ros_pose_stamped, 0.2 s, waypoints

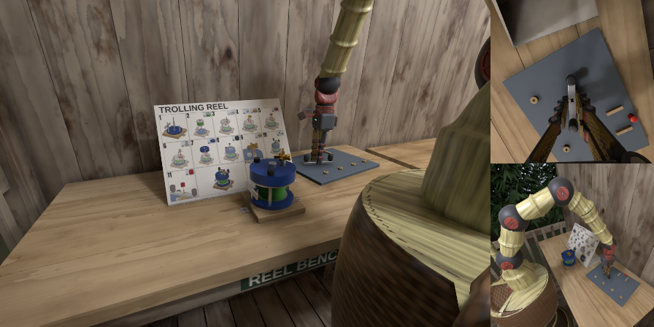R 536 -293 39, 0 0 -100, 86 -51 0, 16. Camera 9 408 361, 77 -52 -38, -56 -83 -1
pose: {position: {x: 0.5360, y: -0.2930, z: 0.0389}, orientation: {x: -0.870, y: -0.493, z: -0.003, w: 0.001}}
gripper: {position: 0.0156}

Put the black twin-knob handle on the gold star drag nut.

pose: {position: {x: 0.5325, y: -0.2836, z: 0.0758}, orientation: {x: -0.866, y: -0.500, z: -0.003, w: 0.002}}
gripper: {position: 0.0066}
